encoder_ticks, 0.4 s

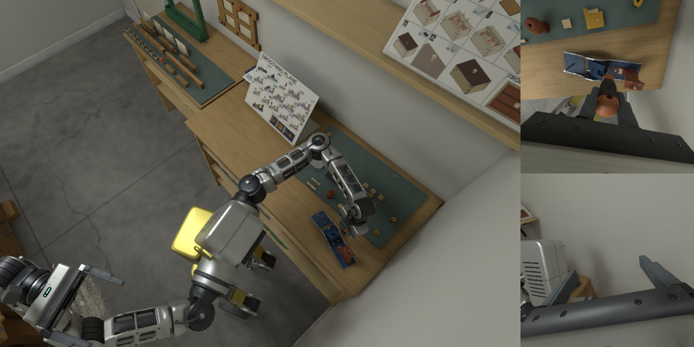R joints 58 146 47 70 -38 115 -159, -39 -273 683, 97 6 -24, 8 -99 7, 110. L joints 102 56 -93 104 -75 96 92, 417 244 190, -8 -6 -99, 69 -73 -1, 31. Torso joints 435. Base. Camera 314 -164 1321, -23 41 -88, 93 37 -7
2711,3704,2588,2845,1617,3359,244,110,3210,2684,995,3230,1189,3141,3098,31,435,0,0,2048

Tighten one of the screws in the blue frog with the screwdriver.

2712,3702,2588,2847,1617,3359,245,110,3225,2713,976,3260,1184,3092,3492,0,436,0,0,2048
